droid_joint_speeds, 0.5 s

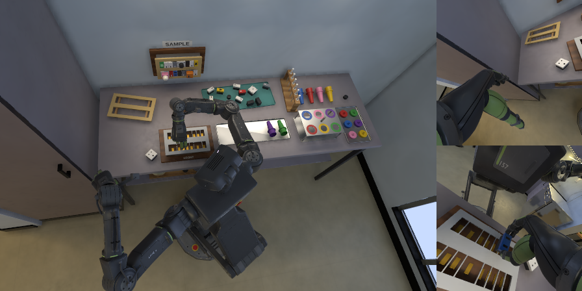R joints 85 24 -69 91 123 -101 -74, 373 -43 114, 0 0 -100, -86 51 0, 39, tips 14 20 124, 23 74 125, 6 75 125, -10 43 56, -22 42 51. L joints 35 116 10 118 117 -84 30, 303 358 305, 0 0 -100, -100 0 0, 96, tips 15 12 123, 21 -106 124, 4 -106 125, -13 -107 122, -28 -104 102. Torso joints 334. Base. Camera -131 301 1377, 26 -35 -90, -63 -77 11

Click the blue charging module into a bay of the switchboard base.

[0.02, 0.00, -0.07, 0.00, 0.01, 0.03, 0.01, 0.75, 0.000, 0.000, 0.000, 0.000, 0.000, 0.000, 0.000, 0.000, 0.000, 0.000, 0.000, 0.000, 0.000, 0.000, 0.000, -0.01, 0.01, 0.01, -0.01, 0.01, 0.00, 0.00, 0.00, 0.000, 0.000, 0.000, 0.000, 0.000, 0.000, 0.000, 0.000, 0.000, 0.000, 0.000, 0.000, 0.000, 0.000, 0.000, -0.002, 0.000, 0.000, 0.000]
